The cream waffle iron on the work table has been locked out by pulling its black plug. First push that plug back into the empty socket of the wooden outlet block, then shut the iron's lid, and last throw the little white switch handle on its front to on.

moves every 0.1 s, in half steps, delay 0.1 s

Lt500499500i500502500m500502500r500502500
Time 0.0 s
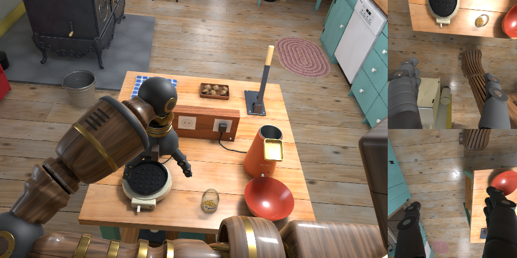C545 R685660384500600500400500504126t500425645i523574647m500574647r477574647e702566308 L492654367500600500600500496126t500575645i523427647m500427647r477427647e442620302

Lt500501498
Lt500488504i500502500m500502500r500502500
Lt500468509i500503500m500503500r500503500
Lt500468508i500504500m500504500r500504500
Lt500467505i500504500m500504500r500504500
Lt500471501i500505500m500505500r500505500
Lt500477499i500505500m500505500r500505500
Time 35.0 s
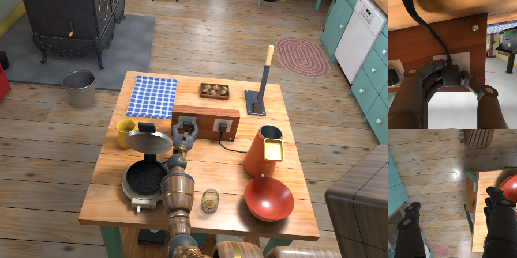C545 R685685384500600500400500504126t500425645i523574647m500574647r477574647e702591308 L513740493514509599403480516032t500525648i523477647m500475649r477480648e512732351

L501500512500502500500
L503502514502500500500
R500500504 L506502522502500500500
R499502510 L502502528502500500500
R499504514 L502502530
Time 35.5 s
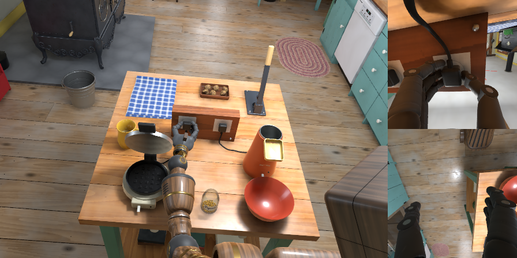C545 R685684382500600500400500504126t500425645i523574647m500574647r477574647e703591307 L513740493513507599403479514032t500525648i523477647m500475649r477480648e513732351

R499504514 L502500532
L498502532
R499502510 L500502534
L502502536
R499504514 L504502536496502498500
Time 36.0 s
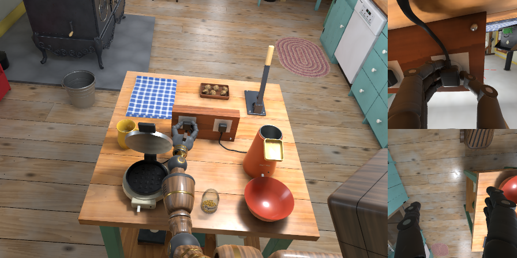C545 R685684382500600501400500503126t500425645i523574647m500574647r477574647e702590308 L513740494513506599403479514032t500522647i523477647m500473649r477478649e513731352

L507500540t500502500
R501506516 L507500542t500503500
L505500546t500504500
L505500546t500504502
L499512510498500500500t500504504
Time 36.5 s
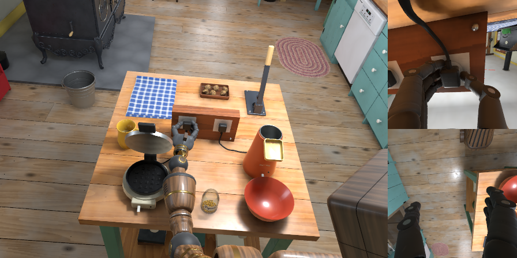C545 R685684382500600501400500504126t500425645i523574647m500574647r477574647e702591308 L513740494512506599403479512032t500524645i523477647m500473649r477478648e514731353

L499512510t500503506
hold
Lt500496500
Lt500493498
Lt500491496
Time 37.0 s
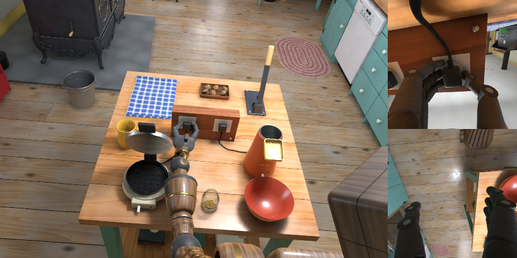C545 R685685383500600501400500504126t500425645i523574647m500574647r477574647e702591308 L513740493510505599403479511033t500526648i523477647m500476649r477481648e514732351

L497508512t500490495
L499506510t500489495
Lt500491497m500507498r500507498
Lt500497500m500502500r500502500
R498500504 Lt500501501i500499500m500499500r500499500
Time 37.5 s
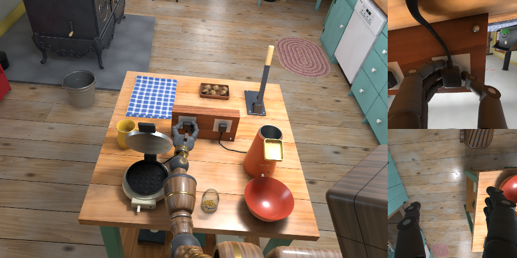C545 R685685384500600500400500503126t500425645i523574647m500574647r477574647e702591308 L513740494511505599403479512032t500525645i523477647m500475649r477480648e514732351

Lt500503501i500497500m500498500r500498500
Lt500505501i500496500m500497500r500497500
Lt500506501i500495500m500496500r500496500
Lt500514500i500490500m500490498r500487498
Lt500515500i500493500m500494498r500490499
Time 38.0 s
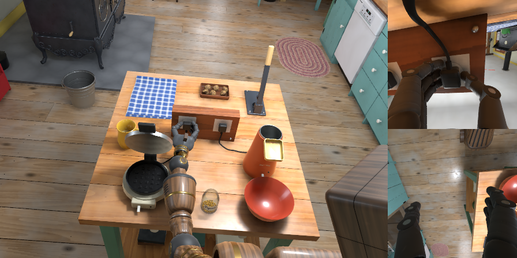C545 R685685384500600500400500503126t500425645i523574647m500574647r477574647e702591308 L513740494511506599403479512036t500525645i523474647m500471649r477476649e514732351

Lt500515500i500497500m500498498r500494499
L498500506t500513500m500502499r500499499
Lm500502499
L498498498498502498500t500510500
L497496490498500496500t500508501
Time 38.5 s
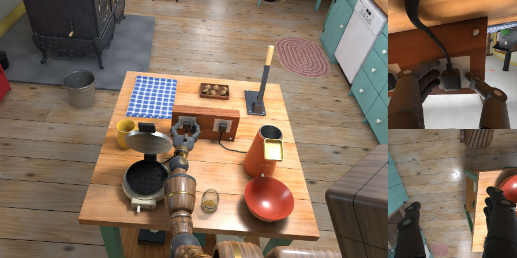C545 R685685384500600500400500504126t500425645i523574647m500574647r477574647e702591308 L513741494511506599403479512050t500535644i523468647m500467647r477468647e514732351

L499498480498500494500t500500501
L500496474495500492500t500494501
L502494476495500492500t500492500
L503494480498500494500
hold
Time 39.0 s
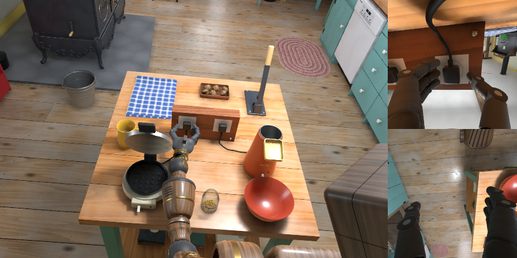C545 R685685384500600500400500504126t500425645i523574647m500574647r477574647e702591308 L513741489511509599402485513052t500537645i523468647m500468647r477468647e512735346

L500498496
R500500500
R500500500
L498500500
hold
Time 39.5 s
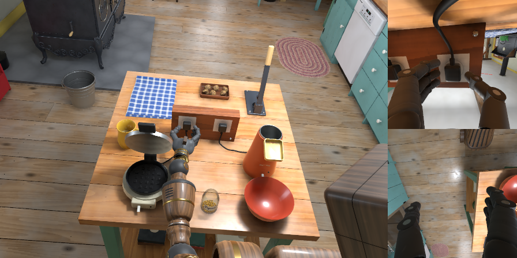C545 R685685384500600500400500504126t500425645i523574647m500574647r477574647e702591308 L513741488511509599402486513049t500534645i523468647m500468647r477468647e512736345

R500498500 L500496494500500498500t500492500i500509499m500508500r500508500
L501496486t500488500i500513499m500512500r500512500
L501498486498498496500t500488500i500513500m500512500r500512500
R500500498 L502498494498498494500t500488500i500512500m500512500r500512500
L502496500500498496500t500488500i500510500m500512500r500512500
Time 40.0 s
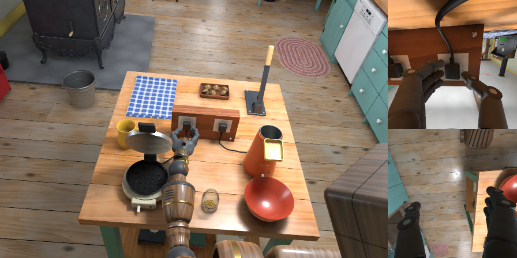C545 R685685385500600500400500503126t500425645i523574647m500574647r477574647e702590308 L513740486511510599402488512033t500527645i523477646m500476647r477476647e511737343

L502498500500498496500t500495500i500506500m500505500r500505500
L502498500500498496500t500495500i500504500m500505500r500505500
L500498500500498496500t500496499i500502499m500503499r500502499
L500496500500498496500t500487494i500507497m500508497r500507497
L500496500498498496500t500496499i500502499m500502499r500502499
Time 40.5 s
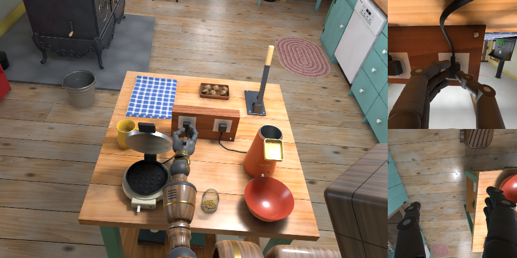C545 R685685385500600500400500504126t500425645i523574647m500574647r477574647e702591308 L513740486509510599401492510010t500515645i523488647m500488647r477487647e512738343

L500496498498498496500t500490496i500506498m500505498r500505498
L500498504t500502501i500499501m500499501r500499501
L503500514t500494498i500503499m500503499r500503499
L504500522t500505503i500496502m500497501r500497502
L502502524t500505503
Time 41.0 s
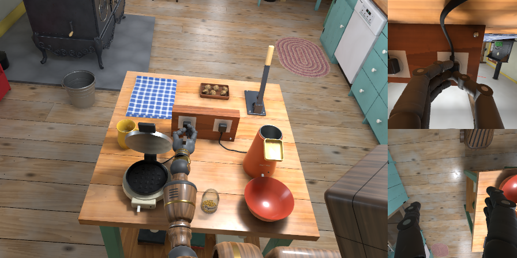C545 R685685384500600500400500503126t500425645i523574647m500574647r477574647e702591308 L513739487508511599401495509000t500508642i523492645m500491645r477491645e513737344

L500504528t500507504m500497502r500496503
L500504534t500508504m500497502r500495503
L501504540t500509505m500496503r500495504
L501504540t500511505r500494504
R501504510 Lt500511505m500495503r500493505
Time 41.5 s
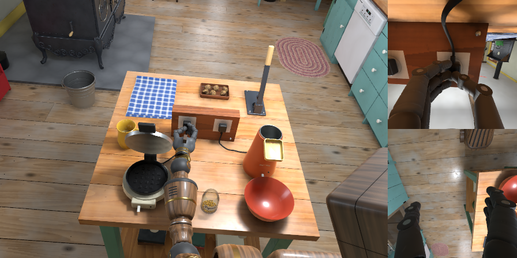C545 R685684383500600501400500504126t500425645i523574647m500574647r477574647e702591308 L513739489509510599401495509000t500507642i523490646m500492645r477493644e513735347

L502500526t500512506m500494503r500491506
R499504512 L499500512t500514506m500493503r500490506
L498500500t500514506m500493503r500489506
L497500490t500514505m500494502r500487505
L499500488t500513504m500499500r500488504
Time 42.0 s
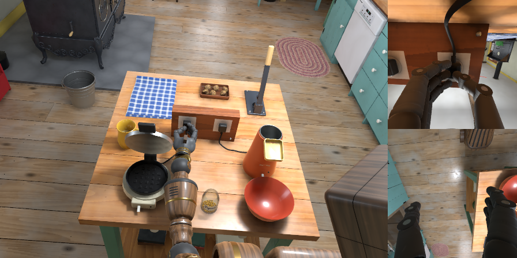C545 R685685384500600500400500504126t500425645i523574647m500574647r477574647e702591308 L514740488509510599401495509006t500511645i523489647m500487648r477493646e513736345

L497498492t500505501m500503499r500495501
L496500494500500500500t500495498r500504498
Lt500492497m500503499r500506497
Lt500492497
R500500500 L502494498t500503498i500492500m500493499r500495498
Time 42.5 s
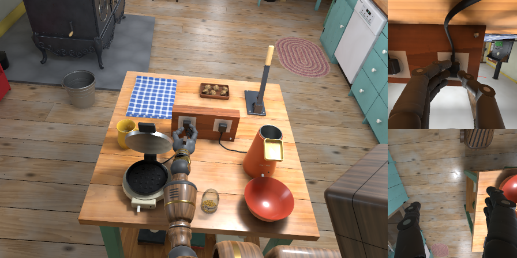C545 R685685384500600500400500503126t500425645i523574647m500574647r477574647e702590308 L513740486508511599401495509011t500517647i523489647m500488647r477486648e512737343

L506488496t500514499i500483500m500484499r500485499
L509476491498498500500t500523500i500476500m500479500r500479500
L515460483496494498500t500520500i500480500m500480500r500481500
L516448477492488495500
L510444473485482493500
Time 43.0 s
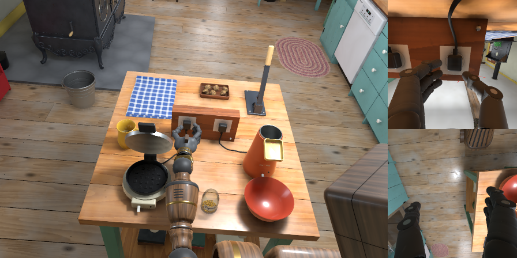C545 R685685384500600500400500503126t500425645i523574647m500574647r477574647e702590308 L515734484506512599400496507044t500532645i523468647m500470647r477469647e513738342

L504440472483476491500
L500438470483472489500r500499500
L498438466485470489500
L497438460489466491500
L495438456493466490500
